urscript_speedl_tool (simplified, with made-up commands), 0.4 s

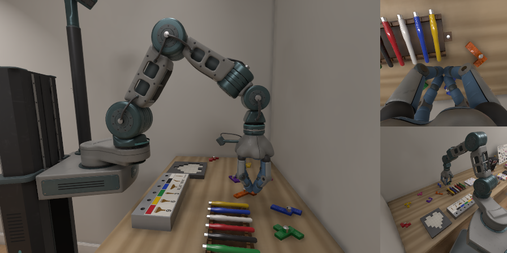R 183 256 534, 0 100 0, 89 0 46, 6, tips 0 -12 158, 13 0 158, 0 13 158, -12 0 158. Base. Camera 340, 0 13 99, 100 3 0

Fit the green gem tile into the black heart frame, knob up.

speedl(in_tool([-0.168, -0.008, 0.030, 0.00, 0.00, 0.08]), a=5)
rq_move(216)
set_thumb([0.000, -0.013, 0.000])
set_index([0.015, 0.000, 0.000])
set_middle([0.000, 0.013, -0.001])
set_ring([-0.015, 0.000, 0.001])
set_base([0.000, 0.000, 0.000])
